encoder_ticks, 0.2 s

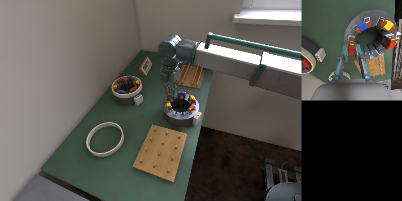R joints 7 95 168 168 0 -95 102, 836 -103 107, 0 0 -100, -94 34 0, 19. Torso joints 581. Base. Camera 664 434 620, 33 -63 -70, -92 -38 -9
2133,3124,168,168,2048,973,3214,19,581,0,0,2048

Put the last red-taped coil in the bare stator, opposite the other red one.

2133,3110,167,167,2048,987,3214,13,581,0,0,2048
